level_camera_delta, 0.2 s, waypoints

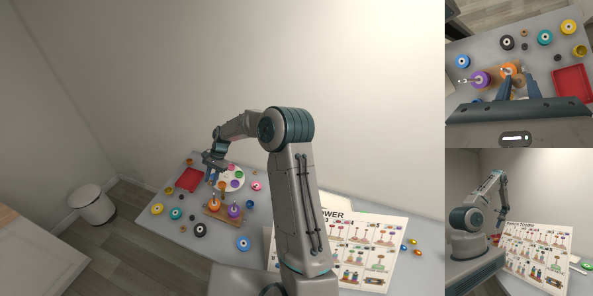R -54 605 475, -25 89 -38, -83 0 55, 28. Base. Camera 780, 0 65 76, 100 0 0

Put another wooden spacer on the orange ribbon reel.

R511499465499483500472 B500500500
